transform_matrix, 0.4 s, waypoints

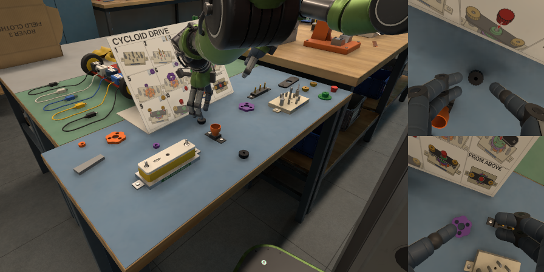R 391 -317 131, 45 -14 -88, 21 -94 26, 49, tips 0 -34 131, 12 33 132, -12 33 132. L 447 -128 47, -1 4 -100, 13 -99 -4, 39, tips 0 29 145, 12 -28 146, -12 -28 146. Base. Camera 27 474 449, 47 -68 -56, -83 -56 0
right matrix: 0.870 0.210 0.446 0.391 0.300 -0.944 -0.140 -0.317 0.392 0.255 -0.884 0.131; gripper: 0.049; thumb: 0.000 -0.034 0.131; index: 0.012 0.033 0.132; middle: -0.012 0.033 0.132
left matrix: 0.991 0.134 -0.008 0.447 0.134 -0.990 0.042 -0.128 -0.002 -0.042 -0.999 0.047; gripper: 0.039; thumb: 0.000 0.029 0.145; index: 0.012 -0.028 0.146; middle: -0.012 -0.028 0.146
base: 0.000 0.000 0.000

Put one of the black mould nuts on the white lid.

right matrix: 0.870 0.210 0.446 0.392 0.299 -0.944 -0.139 -0.317 0.392 0.255 -0.884 0.131; thumb: 0.000 -0.033 0.130
left matrix: 0.991 0.134 -0.008 0.448 0.134 -0.990 0.041 -0.129 -0.002 -0.041 -0.999 0.017
